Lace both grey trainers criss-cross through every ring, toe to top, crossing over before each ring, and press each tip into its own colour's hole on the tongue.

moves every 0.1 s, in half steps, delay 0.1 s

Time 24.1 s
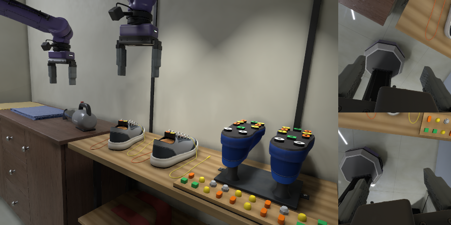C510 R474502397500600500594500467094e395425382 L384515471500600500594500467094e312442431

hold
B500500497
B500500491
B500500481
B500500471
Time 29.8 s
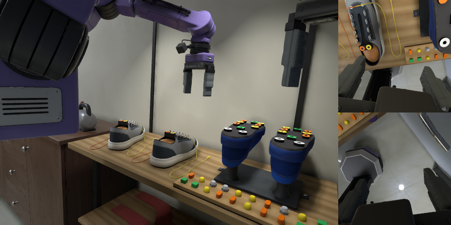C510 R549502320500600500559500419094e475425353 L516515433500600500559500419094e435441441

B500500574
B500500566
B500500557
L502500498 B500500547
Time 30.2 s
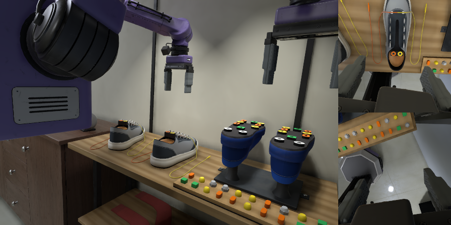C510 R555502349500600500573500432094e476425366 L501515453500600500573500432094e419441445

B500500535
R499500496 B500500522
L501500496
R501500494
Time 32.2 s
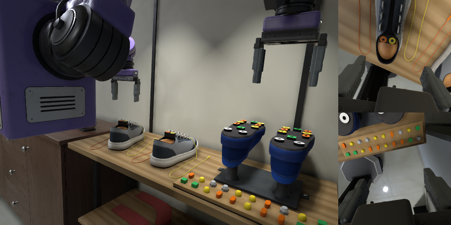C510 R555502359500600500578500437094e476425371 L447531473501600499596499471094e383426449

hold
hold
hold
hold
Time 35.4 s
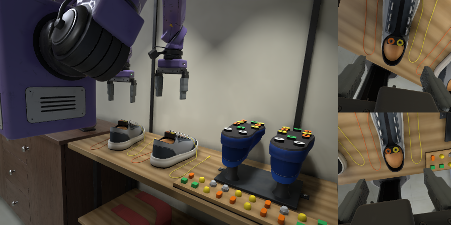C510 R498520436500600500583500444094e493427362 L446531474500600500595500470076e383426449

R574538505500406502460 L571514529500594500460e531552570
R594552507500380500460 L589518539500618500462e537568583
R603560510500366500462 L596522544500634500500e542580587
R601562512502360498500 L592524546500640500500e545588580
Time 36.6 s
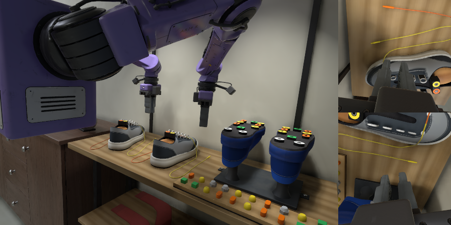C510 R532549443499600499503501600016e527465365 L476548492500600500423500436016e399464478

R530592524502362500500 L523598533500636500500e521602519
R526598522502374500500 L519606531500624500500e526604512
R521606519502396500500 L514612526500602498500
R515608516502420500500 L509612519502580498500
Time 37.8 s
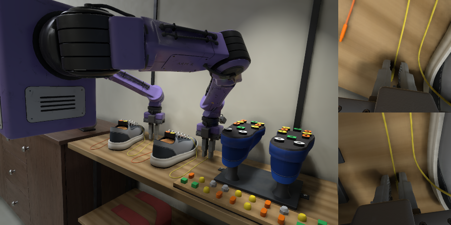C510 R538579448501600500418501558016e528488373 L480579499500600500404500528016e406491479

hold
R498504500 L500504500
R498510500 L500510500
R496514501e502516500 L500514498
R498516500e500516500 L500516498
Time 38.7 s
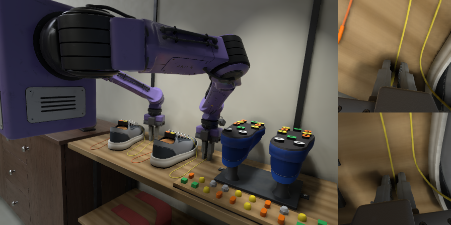C510 R538582448501600500418501558004e528490374 L480582499500600500404500527004e406493479

hold
R500496500 L498496500
R498478500500506500500 L498478500500498500500
R496452503500514500500 L496452501500494500500
R493422505500528500500 L492422501500486500500
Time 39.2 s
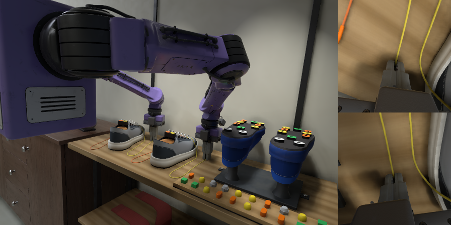C510 R538580449501600500419501559004e528488373 L480580499500600500404500527004e406491479

R491402506498544500500 L488402502500480500500e470442515
R487404508498572502500 L485404504498466500500
R485416510497600505500e489444506 L481418507496454501500
R484436515497622509500e485452510 L479436507492444501500
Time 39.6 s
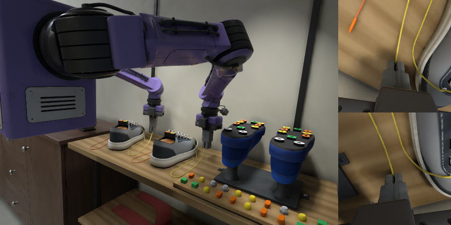C510 R536566450500600500438500578004e528479373 L478566499500600500401500515004e401482481

R484450517496636511500e484460513 L479450509490438500500
R484460517498642511500e485462508 L479460509490436500500
R482466517500644510500 L479466509489434498500
R482472515502644510500 L479472509489436498500
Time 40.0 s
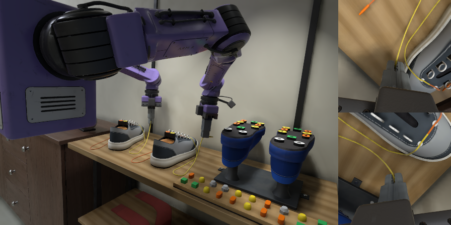C510 R534558452495600500505500600004e526472374 L475558501501600495402500481004e397477482

R482476515504644512500 L479476509489436498500
R484482515506644511500 L479482507489436496500
R484486515507644509500e481450497 L479486507489434496500
R482492515509642507500e474446502 L477492508491434493500
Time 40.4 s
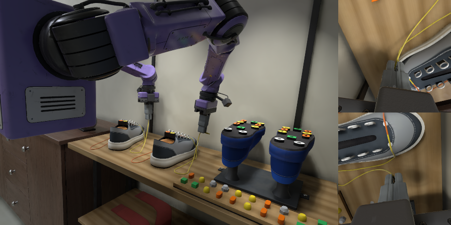C510 R531555454492599508574500567004e523465374 L472555502506599491414500448004e392473484

R480494513511642504500e461438510 L475496508491434491500
R478498514512644502500e443430525 L475500506491436491500
R478498514514644500500e423426540 L473500506490436489500
R478500514514644496500e398428561 L472500504492436489500
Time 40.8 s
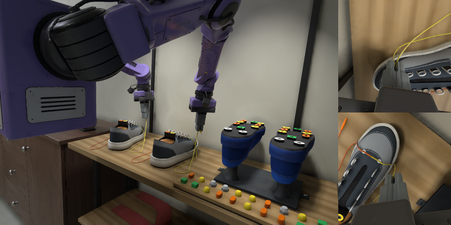C510 R528554457500598518600500495004e515454377 L468554503514598489438500421004e385470485

R478500512513644494500e374438575 L472500504494434487500
R478500512511644490500e358456585 L472500504494434487500
R478500512510644488500e350480586 L472500504496434486500
R478500514508644487500e371506579 L474500504496436486500
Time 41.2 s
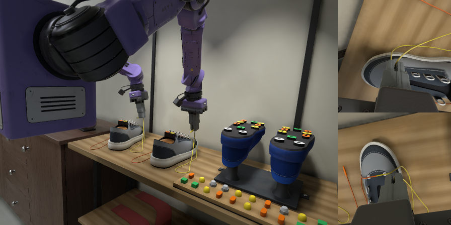C510 R524554459518597517567500426004e495446389 L464554504524597492470500405004e377465485

R480502513506640487500e411528565 L476502504498438486500
R483506509502618489500e461538547 L482508503498448490500
R489514506501590494500e497540531 L488514502499460494500e493480493
R496522501501560496500e511536520 L496522501500474498500e506492497
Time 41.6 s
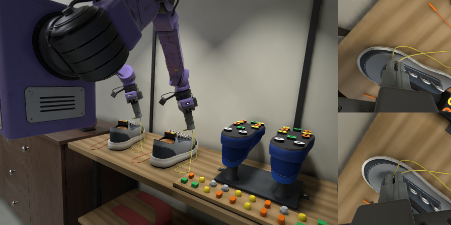C510 R521555461532595500501500400004e484451398 L460555505532595500502500400004e373461484

R500526500502538498500e514532514 L498524498500484500500e510500498
R500520500 L500518500e508502499
L500510500502496500500e504502499
Le502500500
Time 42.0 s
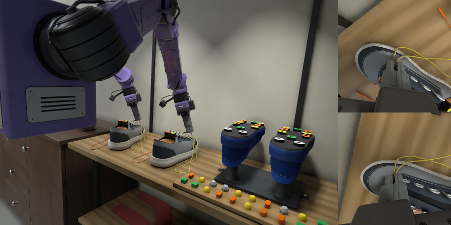C510 R521558461532594494480501402004e486455400 L460558505532595503512500401004e374461483

hold
hold
hold
R496502501498500502500 L494502499
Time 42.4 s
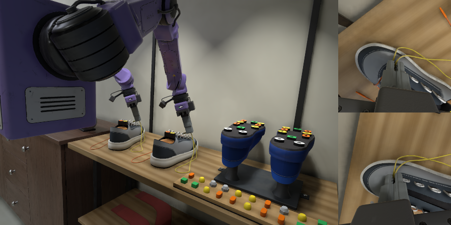C510 R521558461532594494480501402004e486455400 L460558505532595504512500401004e374461483

R490504502e510504498 L489504498498500502500
R484506502501502504500e514504498 L483506497
R480506503e514504498 L481508497499500504500
R480506503 L479508497
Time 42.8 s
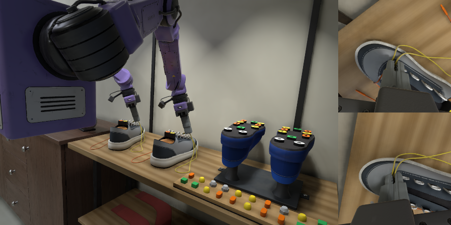C510 R519559461531595494479500402004e488455400 L458559504531595504512500401004e373460484

R480506503501500504500 L479506497501500504500
R482508501502504510500 L481506497500506510500
R484510501505512517500 L485508494499512518500
R488510498508526527500 L487510492498526529500
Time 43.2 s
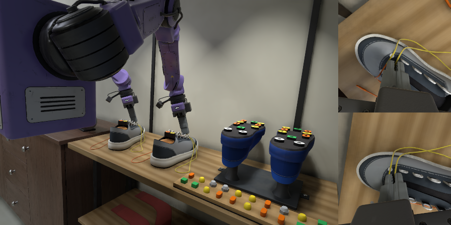C510 R516560461527596494477500403004e489456399 L455560504527596503510500401004e373460483

R489512498511538533500 L491510491499536535500
R489510496514548534500 L491510491502548536500
R489508498513550530500 L491508493503550532500
R491504497509538521500 L493506495501540522500
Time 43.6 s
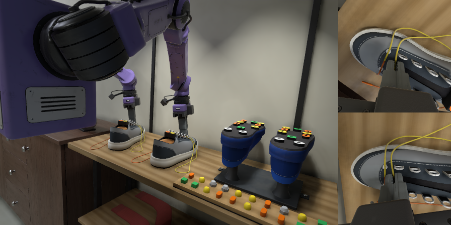C510 R514562461509600496455501411004e496457397 L453562503509600499488500401004e380462483

R496502499506522511510 L495502497502524512510
R498500500503510504509 L498502498501510506509
L500500498500502502500
L500500500
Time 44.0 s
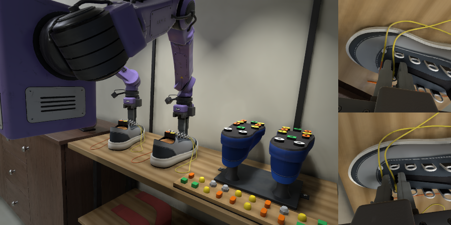C510 R514562461504600498446500416013e497457396 L453562502503600499477500403013e382463483

R500498500 L500498500
R500486500502502502500 L500486502500502502500
R502474500503506504500 L502474502503506504500
R502466500503508506500 L502466502503508506500
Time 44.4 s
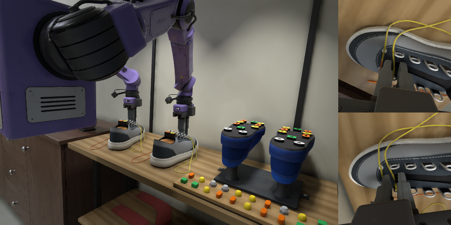C510 R514561461503600499445501416013e497456395 L453561503503600499477500403013e383462483

R500466502503508506500 L498466500503510506500e495490497
R484476513 L480476501
R468488525 L458488505
R455498533e482510517 L444498505
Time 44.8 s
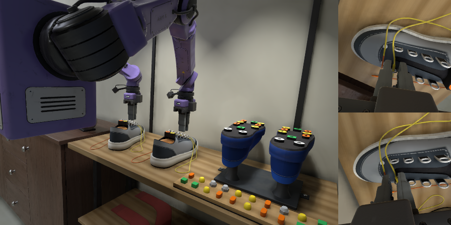C510 R512557462500600500443500418013e497455394 L451557503500600500472500404013e380460482

R455502533 L442502505
R467502521 L460502502
R483500511
R494500503
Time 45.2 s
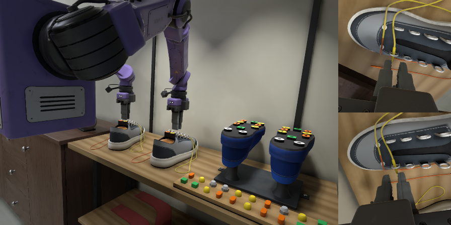C510 R506557467501600500443500418013e495456397 L443557503501600500472500404013e374459483

hold
hold
L498500500
R498504498 L498504502
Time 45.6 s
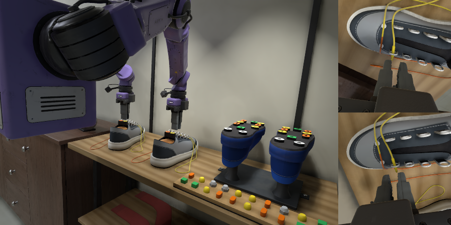C510 R506557467500600500443500418013e495456397 L443557503500600500472500404013e374459483

R497514496 L501512506
R497522494 L501522508
R499528496 L503528508
R499530496 L503530506
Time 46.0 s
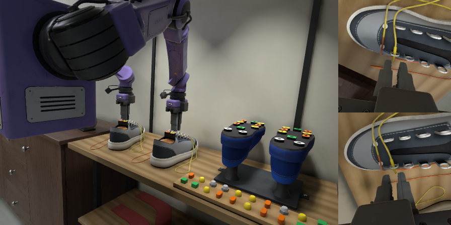C510 R506559466500600500443500418013e495457397 L443559504500600500472500404013e375460483

R502526498 L502526502
R502520498 L502520500
hold
R500506498500500500487 L500504500500500500487
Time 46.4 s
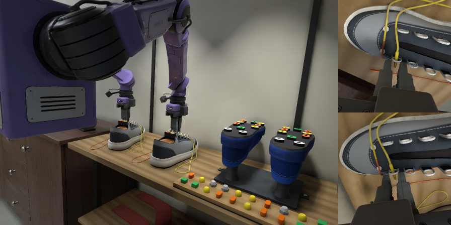C510 R506563466500600500443500418013e495459398 L444563505500600500472500404013e377462484

hold
L500500500
hold
R494498503 L494500501
R485498510 L485498504
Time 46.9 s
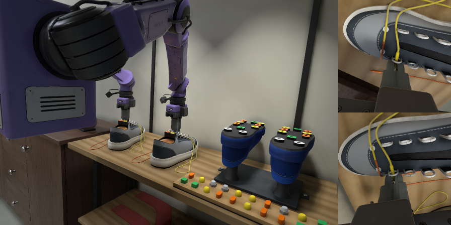C510 R506563466500600500443500418004e495459398 L444563505500600500472500404004e377462484

R473494520 L469496509
R458490529 L452490514
R445466537503500504500 L436466516501500504500e441482495
R430428543507500509500 L420428519502500512500e429464485
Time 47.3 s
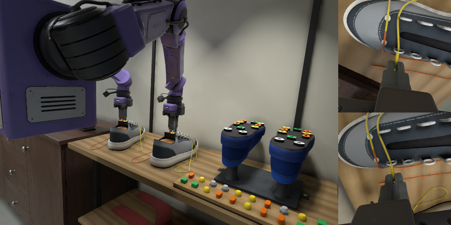C510 R500562470500600500443500418004e491460400 L437562507500600500472500404004e371461484

R423390549512500514500 L410390518505500517500e427448473
R418364547513500520500 L409366516506500523500e433436462
R431388537513500520500 L423388512506500525500e456446464
R453446524511500519500 L449446508506500523500
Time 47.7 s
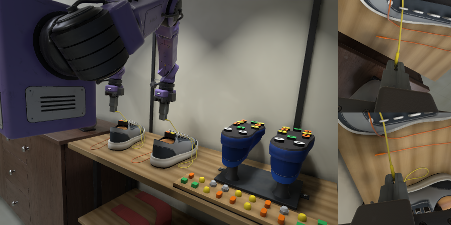C510 R488544477492599507442501418004e489453398 L424544509491600503472500404004e359452479

R478526512508500515500 L474524504505500517500
R495598507508500511500 L492596503504500514500
R504646501e527572528 L502642502502500510500e560554533
R506668499505500505500 L506666501e567572538
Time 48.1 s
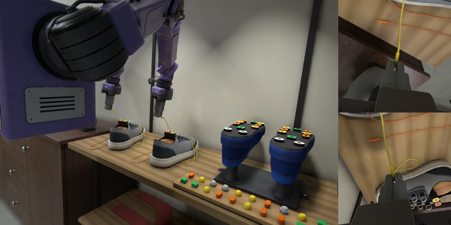C510 R486553478485598511442500418004e491458399 L421553510481598505473500404004e365454480

R505658495 L508658499e562576535
R507632495 L508632497502500500500e553568526
R507598493 L508596497
R505564495 L508564497
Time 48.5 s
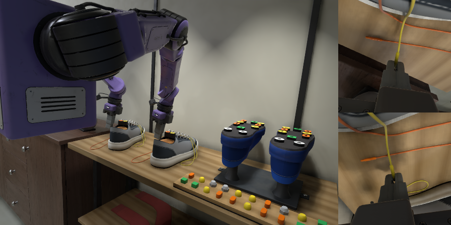C510 R486575478483598512443500418004e494472404 L422575510480598505473499404004e374465485

R503538495 L506538497
R502518498
R502508498500500500512 L500508498500500500512
hold
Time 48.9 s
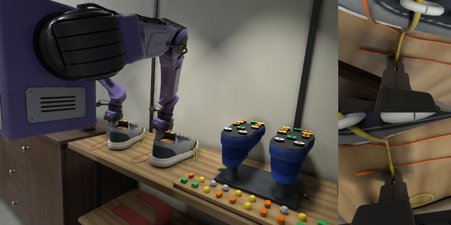C510 R487580477483598512442500418006e494475404 L422580509480598506473500404016e376468486

L500500500
hold
R504498497 L504498499
R509496493500500498500 L512496496500500498500
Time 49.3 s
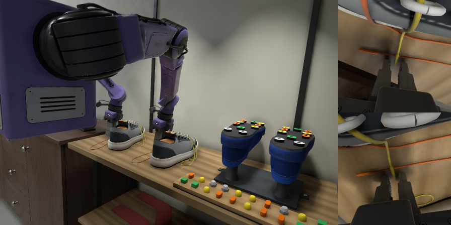C510 R487580477483598512442500418016e495475404 L422580509480598506473500404016e376468486

R520496487495500493500 L523496492499500492500
R531498479489500483500 L535498490495500483500
R536500474484500476500 L543500487492500473500
R536502474481500473500 L543502487491500467500
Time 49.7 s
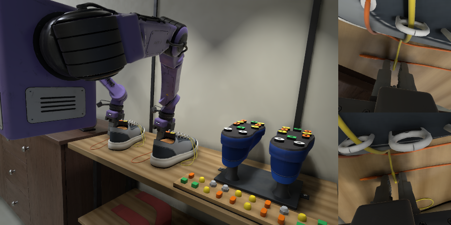C510 R491580475490599508442501418016e493473405 L427580508487599504473500404016e375468486

R529502479482500476500 L535502490491500471500
hold
hold
R503500495497500496500
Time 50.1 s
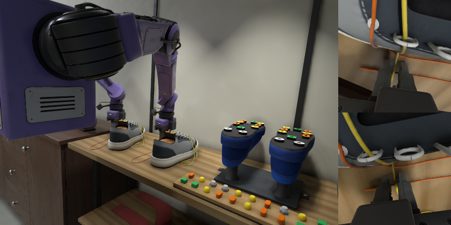C510 R495580472500600500443500418016e489473406 L431580507499600500473500404016e371470487

R502500498
hold
hold
hold
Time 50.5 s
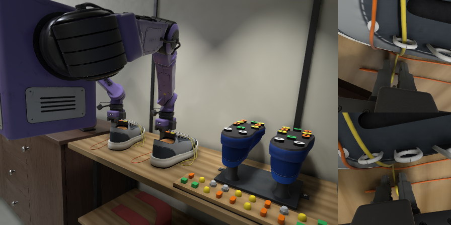C510 R495580472501600500442500418016e488473406 L431580507500600500473500404016e371470487

hold
hold
hold
hold
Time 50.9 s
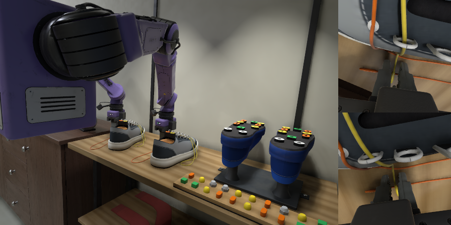C510 R495580472501600500442500418016e488473406 L431580507500600500473500404016e371470487

hold
hold
hold
hold
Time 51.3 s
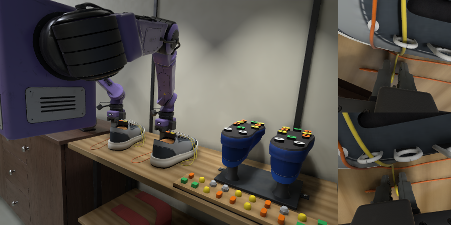C510 R495580472501600500442500418016e488473406 L431580507500600500473500404016e371470487

hold
hold
hold
hold
